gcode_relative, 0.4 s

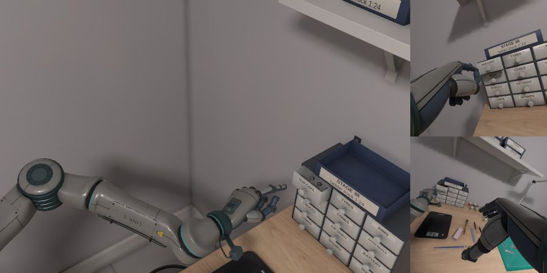R 466 -39 1124, 27 32 -91, 96 2 29, 93, tips 15 -10 122, 21 103 119, 4 105 123, -13 105 119, -28 101 98. L 764 325 922, 76 14 -63, -45 -59 -67, 0, tips 33 -78 95, 29 -111 116, 5 -29 74, -8 -26 68, -19 -28 64. Camera 482 -291 1677, 15 76 -63, 98 -20 0

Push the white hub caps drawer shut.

T2 G91 G1 X12.6 Y1.8 Z-0.3 A0.0 B-0.1 C0.2 S0.0
